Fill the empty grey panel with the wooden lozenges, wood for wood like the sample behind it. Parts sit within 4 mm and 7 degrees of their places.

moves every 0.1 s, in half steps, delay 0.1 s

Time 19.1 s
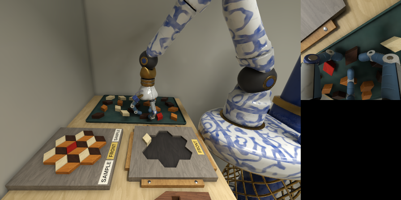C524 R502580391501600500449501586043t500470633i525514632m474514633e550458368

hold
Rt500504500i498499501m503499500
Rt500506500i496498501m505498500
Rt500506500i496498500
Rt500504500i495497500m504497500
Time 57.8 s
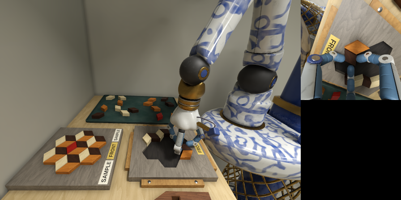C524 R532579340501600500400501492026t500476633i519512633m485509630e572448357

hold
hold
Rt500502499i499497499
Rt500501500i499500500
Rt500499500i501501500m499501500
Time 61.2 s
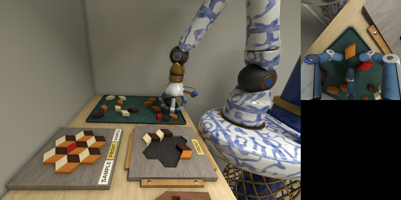C524 R531575391500600500406500466043t500470633i525515633m475514632e574446374

R502526501
R502520501
R501512498
hold
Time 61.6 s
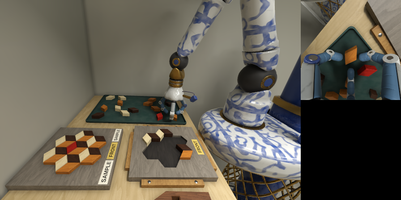C524 R532580392500600500406500466043t500470633i525515633m475514632e569447374

hold
hold
Rt500506500i496497500m504498500
hold
Rt500505500i496497500m504498500
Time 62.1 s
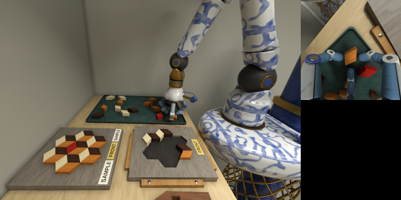C524 R532581391500600500406500466038t500473633i524514633m476514632e568448374

Rt500504500i495498500m504498500
Ri496498500m504498500
Rt500499499i499500499m500500499
Rt500500498i497497497m502499498
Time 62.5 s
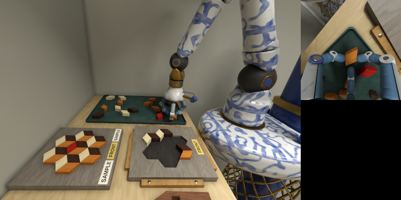C524 R532581391500600500406500466030t500477633i520512633m481511632e568448374

Rt500501498i496497497m503498498
R499490502t500503498i496496498
R499474502t500504499m503498499
R500462500
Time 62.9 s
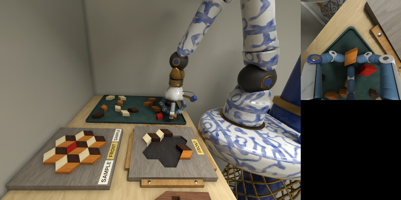C524 R531579392500600500406500466028t500476632i519512632m483510631e569447374

R501454498500502500500
R502460488500510500500i497495498
R500474474498522499500
R500486459498534499500
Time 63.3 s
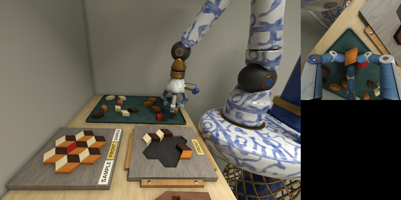C524 R532570390500600500404500471027t500476633i519512632m485509630e579444374

R500494443500546500500
R503498433500556500500
R505500427500560500500
R505500427497560500500
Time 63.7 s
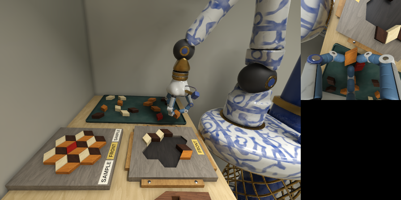C524 R532569377501600500400501508027t500476633i519512632m485509630e582444372

R505500427497562500500
R504500426498562499500
R505504427498562499500
R507508431499558502500
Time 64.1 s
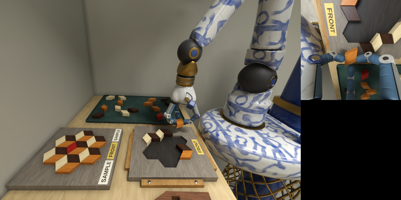C524 R533570360501600500414501552027t500476633i519512632m485509630e583443368

R507510438499552502500t500504498i498494498
R505510453497540500500
R503508468497528500500
R501504483498516499500
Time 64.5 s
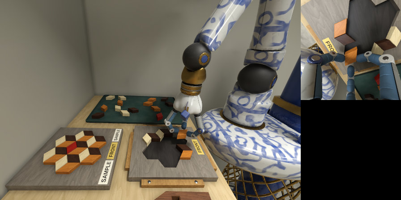C524 R535572348501600500439501579027t500476633i520511633m485509630e581444363

hold
R500500500
hold
hold
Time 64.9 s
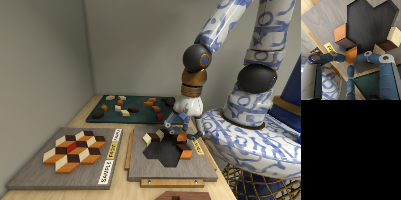C524 R535572347501600500441501581027t500476633i520511633m485509630e580445362

R501506498500508500500
R500512497503516500500
R500514497
R500514500500504500500
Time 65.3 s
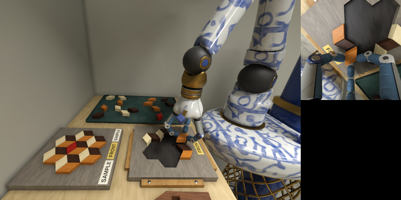C524 R535574347501600501447500585027t500476633i520511633m485509630e579445361

R502514501
R500512500
R500512500
R500514500
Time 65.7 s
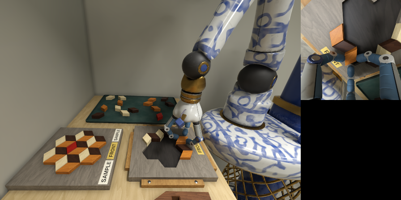C524 R535577347501600500447500585027t500476633i520511633m485509630e577446359

R501510498
R503506497
hold
hold
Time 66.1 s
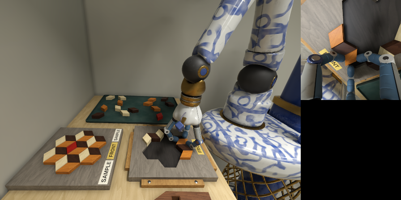C524 R535579346501600500447500585027t500477633i520511633m485509630e575447358

hold
Rt500502499i498497499
Rt500500499i499500500
Rt500499500i501500500m499501500
Rt500498500i502501500m498501500
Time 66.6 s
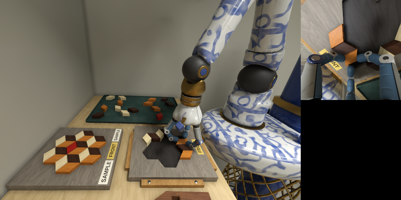C524 R535579346501600500447500585027t500476632i520512633m485509630e575447358

Rt500497500i503501500m497502500
Rt500496500i503501500m497502500
Rt500495500i505503499m493504501
Rt500497500i503502499m493504502
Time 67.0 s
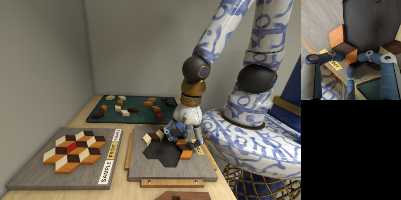C524 R535579346501600500447500585034t500473633i523513633m482511630e575447358

hold
hold
R499492502m498501501
R499476502
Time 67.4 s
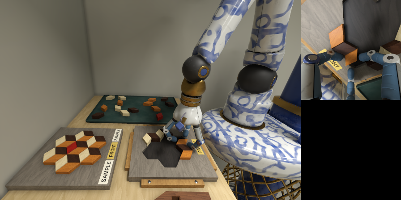C524 R535578346501600500447500585042t500470633i526515632m475514632e575447358

R491464508500498500500
R476460517500496500500
R451468532500494500500
R428484550500492500500
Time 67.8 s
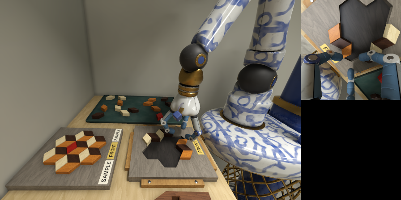C524 R531571349501600500446501584043t500470633i526515632m475515632e579445362

R410494563500490500500
R398498571500488500500
R392500575502488501500
R391502576502488501500
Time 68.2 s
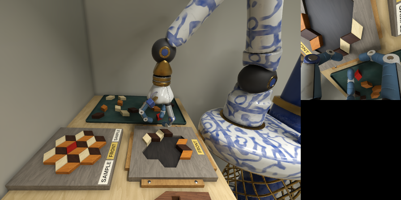C524 R508570365502600500438501578043t500470633i526515632m475515633e564450363

R391502576502488501500
R391500576500488503500
R391500576500488503500
R391502576500488503500
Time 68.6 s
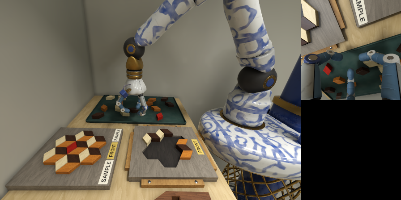C524 R484570382502600500431502572043t500470633i526515632m475515633e547460368

R391504574500488503500
R390508575500488503500
R396514570500488503500
R408520562500490503500
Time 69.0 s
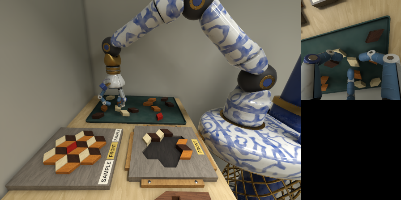C524 R460571398502600499425502566043t500470633i526515632m475515633e531477378

R430520548500492503500
R453518532500494503500
R475510515
R489504504
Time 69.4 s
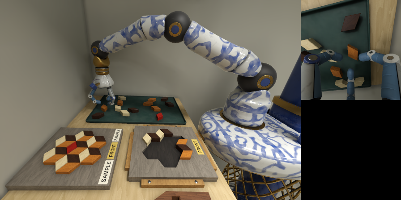C524 R449575406502600499422502562043t500470633i526515632m475515633e524489383

hold
hold
hold
R500510500502500501500
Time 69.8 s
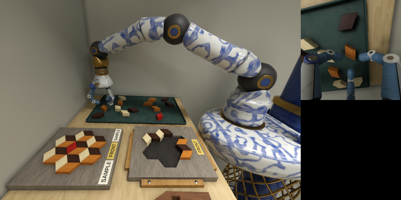C524 R449575406501600499422501562043t500470633i526515632m475515633e523491384

R502522501
R502524501
R500518500
R500510500
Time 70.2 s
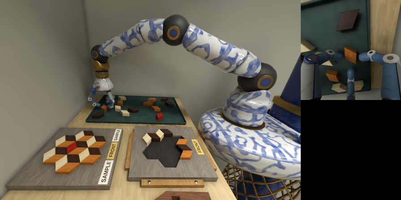C524 R449580406500600500422500562043t500470633i526515632m475515633e522492384

hold
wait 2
Rt500506500i496498500m504497500
hold
Ri496498500m504498500
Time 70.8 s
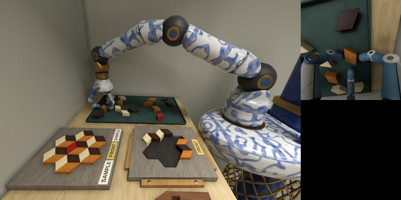C524 R449580406500600500422500562039t500473633i524514632m476514633e522492384

Rt500503500i496498500m504498500
Rt500503500i496498500m504498500
hold
Rt500499499i499499499m501499499
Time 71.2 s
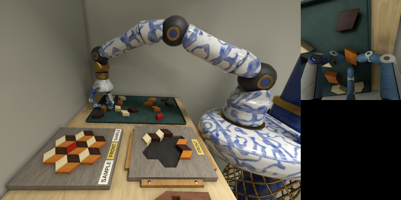C524 R449580406500600500422500562030t500477633i520512633m481511633e522492384

Rt500501498i496497497m503498498
R500492500
R500474500t500504498i496496498m504498498
R501460498
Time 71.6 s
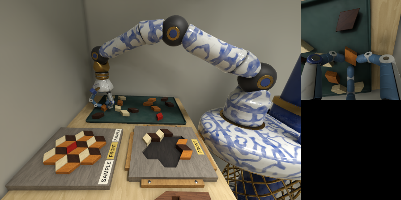C524 R449580406500600500422500562028t500476632i519512632m483510631e523492384

R505454497500502500500
R519460487502508501500i497495498
R537470471504518501500
R559482453506530499500
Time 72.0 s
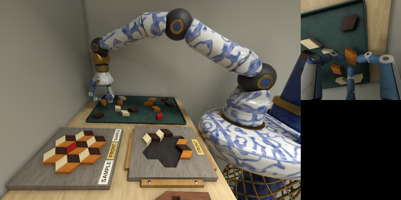C524 R451571405500600501423499564026t500477632i519512632m486508630e525485382

R582492438507540501500e554424431
R598496428509548502500
R606498421509552502500
R606500421509552502500
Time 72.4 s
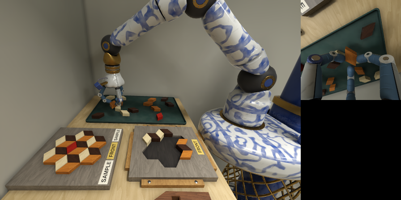C524 R467569392499600506445494583026t500477632i519512632m486508630e537469368

R604500420509552505500
R605498418509552505500
R605498418509552505500
R604502420511552506500
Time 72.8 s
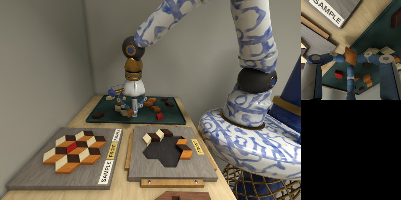C524 R494569373498599514487486598026t500477632i519512632m486508630e559455352

R605506418509554508500i497494497
R599508423508550509500
R588510433506544508500
R569510448506534505500
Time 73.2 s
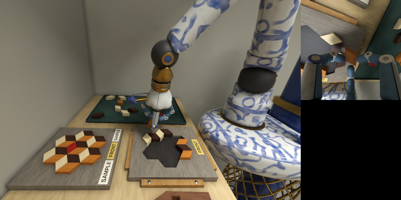C524 R514570358498598520522481596026t500477632i519512632m486508630e572451345

R545508464505522504500
R524506481502512501500
hold
hold
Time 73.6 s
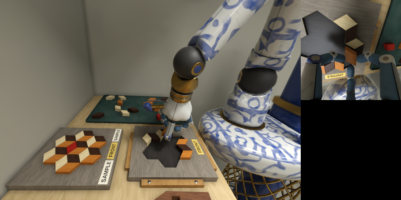C524 R525572350499597524540479589026t500477632i519512632m486508630e580451341

hold
R500500500
R498502499501502498500
R497506497503506497500
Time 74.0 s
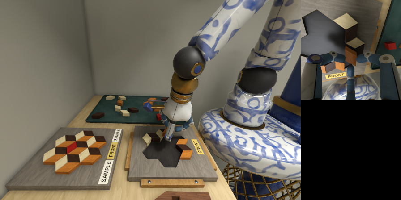C524 R525572350499597524540479589026t500477632i519512632m486508630e580451341

R495510496501506498500
R497512497500504500500
R500512500
R500512503
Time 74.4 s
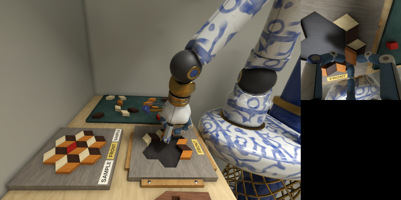C524 R524574349501597525543477587026t500477632i519512632m486508630e577453338

R499514502
R500514500
R500510500
R500506503
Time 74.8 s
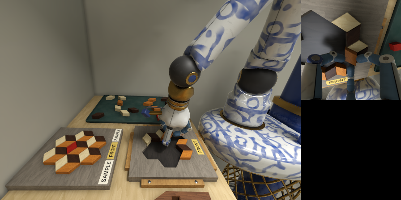C524 R524577349501597525543477587026t500477632i519512632m486508630e576454336

R499504504
R500502503
hold
hold
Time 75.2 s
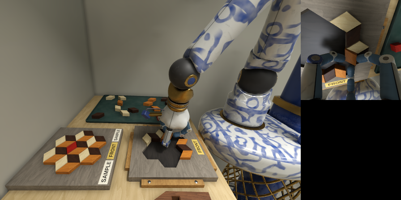C524 R524578350501597525543477587026t500477632i519512632m486508630e575454336

hold
Rt500502499i499497499
Rt500499500i499500500
Ri501501500m499501500
Rt500498500i502501500m498501500
Rt500497500i503501500m497502500
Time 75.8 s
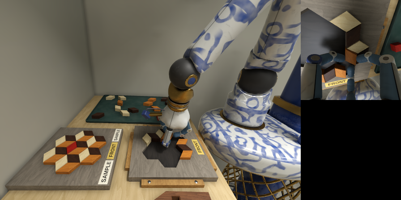C524 R524578350501597525543477587028t500476632i520513632m485509630e575454336

Rt500494500i506503500m491505501
Rt500496500i505502500m491505502
hold
Rm496502502
